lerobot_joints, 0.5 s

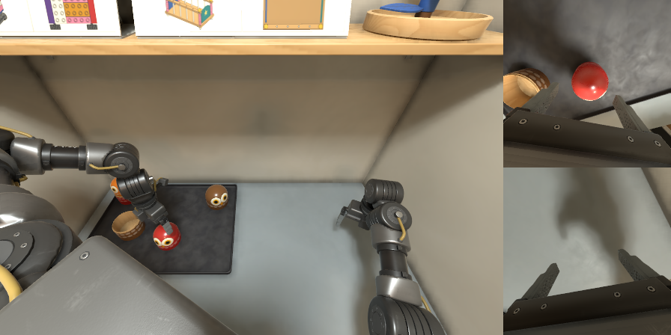R joints 37 -10 -10 70 -5 -108 18, 612 -117 102, 0 0 -100, 0 -100 0, 110. L joints 84 86 -113 122 -65 -16 117, 294 508 119, 0 1 -100, -11 -99 -1, 101. Torso joints 795. Base. Head 29 43. Camera 123 39 737, 64 35 -68, 48 -88 0
{"right_j1.pos": 37.0, "right_j2.pos": -9.5, "right_j3.pos": -9.7, "right_j4.pos": 70.4, "right_j5.pos": -5.2, "right_j6.pos": -108.5, "right_j7.pos": 18.4, "right_grip.pos": 100, "left_j1.pos": 84.1, "left_j2.pos": 85.8, "left_j3.pos": -112.9, "left_j4.pos": 122.0, "left_j5.pos": -65.2, "left_j6.pos": -15.5, "left_j7.pos": 116.9, "left_grip.pos": 92, "t1.pos": 795.1, "forward.pos": 0.0, "left.pos": 0.0, "turn_left.pos": 0.0, "pan.pos": 28.6, "tilt.pos": 43.0}

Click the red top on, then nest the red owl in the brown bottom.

{"right_j1.pos": 37.0, "right_j2.pos": -9.5, "right_j3.pos": -9.7, "right_j4.pos": 70.3, "right_j5.pos": -5.2, "right_j6.pos": -108.4, "right_j7.pos": 18.4, "right_grip.pos": 100, "left_j1.pos": 82.1, "left_j2.pos": 84.5, "left_j3.pos": -113.9, "left_j4.pos": 121.3, "left_j5.pos": -62.2, "left_j6.pos": -16.6, "left_j7.pos": 116.9, "left_grip.pos": 92, "t1.pos": 795.1, "forward.pos": 0.0, "left.pos": 0.0, "turn_left.pos": 0.0, "pan.pos": 28.6, "tilt.pos": 43.0}
